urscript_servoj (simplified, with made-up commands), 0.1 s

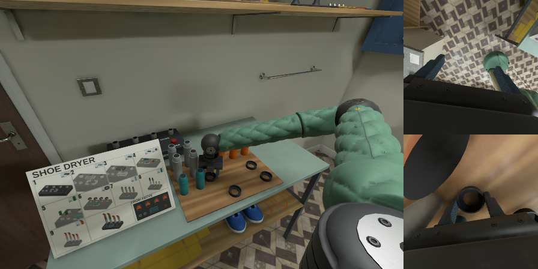R joints 85 75 -109 121 -109 71 -90, 605 -443 24, 7 -7 -100, -64 -77 0, 57. L joints 19 116 -7 102 118 -98 8, 527 693 539, 0 0 -100, 0 -100 0, 110. Torso joints 681. Base. Head -35 33. Camera 131 -51 661, 68 -49 -54, -58 -81 0
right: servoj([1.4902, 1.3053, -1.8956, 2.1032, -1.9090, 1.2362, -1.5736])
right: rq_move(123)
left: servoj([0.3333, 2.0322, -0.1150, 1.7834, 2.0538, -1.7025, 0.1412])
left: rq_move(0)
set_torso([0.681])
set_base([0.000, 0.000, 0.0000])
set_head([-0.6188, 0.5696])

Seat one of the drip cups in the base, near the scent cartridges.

right: servoj([1.4938, 1.3082, -1.8919, 2.1078, -1.9052, 1.2425, -1.5743])
right: rq_move(148)
set_base([0.000, 0.000, 0.0002])
set_head([-0.6177, 0.5697])
